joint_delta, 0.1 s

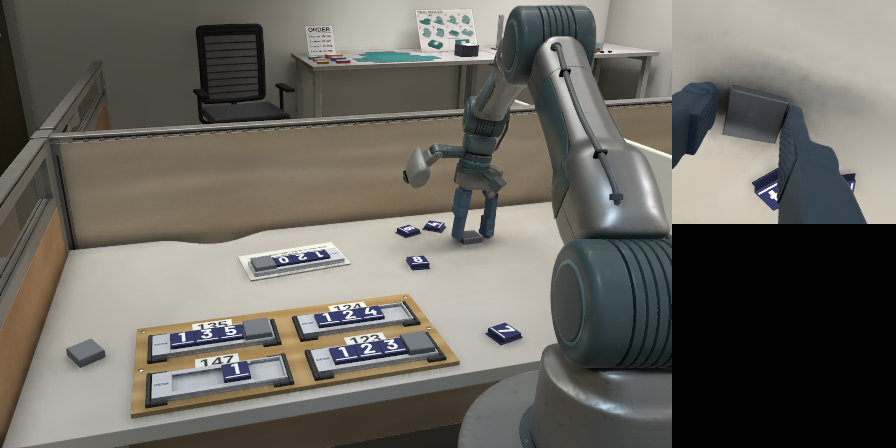R joints 25 54 69 9 60 -21, 661 -260 21, 2 14 -99, 15 98 14, 53. Torso joints 60. Base. Camera -323 473 532, 84 -38 -38, -41 -91 0

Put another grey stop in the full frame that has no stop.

R499503499495498504485 B500500500
